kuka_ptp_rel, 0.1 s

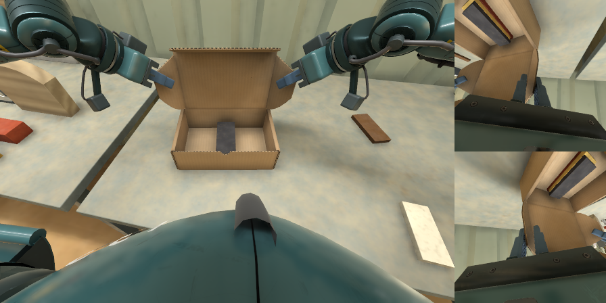R joints 106 49 -96 114 -96 49 27, 510 -85 1029, 50 50 -71, -70 71 1, 16. L joints 108 69 -96 126 -101 55 33, 480 194 1031, 61 -37 -70, 51 86 0, 16. Torso joints 334. Base. Head 6 51. Camera 105 8 1256, 62 7 -78, 11 -99 0

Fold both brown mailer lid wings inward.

R: PTP_REL {A1 -0.19, A2 0.01, A3 0.09, A4 -0.28, A5 0.29, A6 -0.12, A7 -0.57}
R: GRIP(30.3)
L: PTP_REL {A1 -0.06, A2 -0.07, A3 -0.04, A4 -0.12, A5 0.00, A6 -0.05, A7 -0.05}
L: GRIP(30.3)
